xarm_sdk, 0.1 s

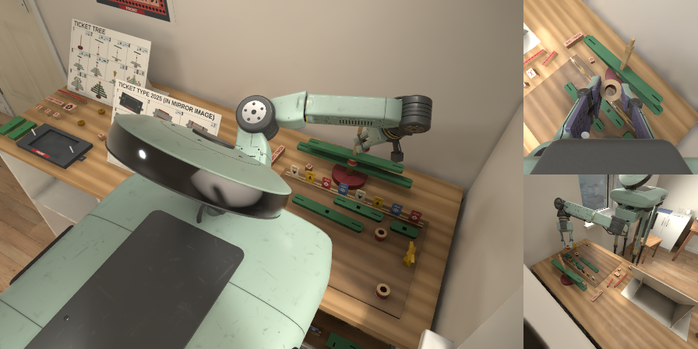R 727 -111 249, 38 42 -82, 73 -68 0, 31. Base. Camera -133 -242 986, 60 33 -73, 48 -88 0
arm.set_servo_cartesian([727.2, -110.7, 249.4, -179.8, -34.6, 47.0])
arm.set_gripper_position(218)
base.move(0.0, 0.0, 0.0)

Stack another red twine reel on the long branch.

arm.set_servo_cartesian([769.4, -92.7, 272.4, -180.0, -35.1, 47.8])
arm.set_gripper_position(125)
base.move(-0.1, 0.1, 0.0)
